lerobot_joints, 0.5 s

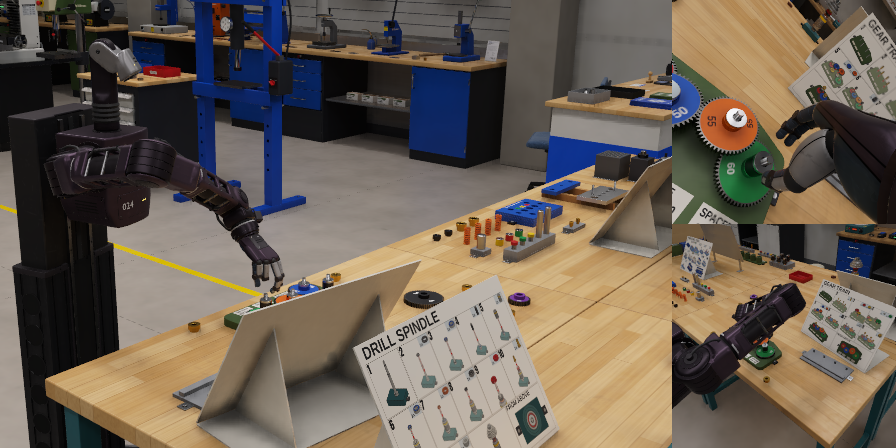R joints 107 20 -123 111 -122 72 -65, 508 -39 964, 0 -2 -100, 97 -25 1, 39, tips 12 13 105, 20 66 105, 5 65 105, -9 34 55, -18 33 50. Torso joints 689. Base. Camera 1416 -1662 1671, -40 87 -29, 91 42 2
{"j1.pos": 107.1, "j2.pos": 20.0, "j3.pos": -123.4, "j4.pos": 111.2, "j5.pos": -122.5, "j6.pos": 71.8, "j7.pos": -64.6, "grip.pos": 49, "thumb_x.pos": 12.5, "thumb_y.pos": 13.3, "thumb_z.pos": 104.8, "index_x.pos": 20.3, "index_y.pos": 65.5, "index_z.pos": 105.4, "middle_x.pos": 5.3, "middle_y.pos": 65.3, "middle_z.pos": 105.5, "ring_x.pos": -8.7, "ring_y.pos": 33.7, "ring_z.pos": 55.4, "little_x.pos": -18.4, "little_y.pos": 32.9, "little_z.pos": 50.0, "t1.pos": 688.9, "forward.pos": 0.0, "left.pos": 0.0, "turn_left.pos": 0.0}

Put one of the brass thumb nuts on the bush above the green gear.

{"j1.pos": 116.8, "j2.pos": 32.3, "j3.pos": -121.9, "j4.pos": 122.6, "j5.pos": -120.5, "j6.pos": 62.5, "j7.pos": -84.7, "grip.pos": 52, "thumb_x.pos": 12.6, "thumb_y.pos": 11.6, "thumb_z.pos": 104.8, "index_x.pos": 20.3, "index_y.pos": 67.0, "index_z.pos": 105.4, "middle_x.pos": 5.3, "middle_y.pos": 65.7, "middle_z.pos": 105.4, "ring_x.pos": -8.8, "ring_y.pos": 33.5, "ring_z.pos": 55.1, "little_x.pos": -18.0, "little_y.pos": 32.7, "little_z.pos": 50.0, "t1.pos": 688.8, "forward.pos": 0.1, "left.pos": 0.1, "turn_left.pos": 0.0}
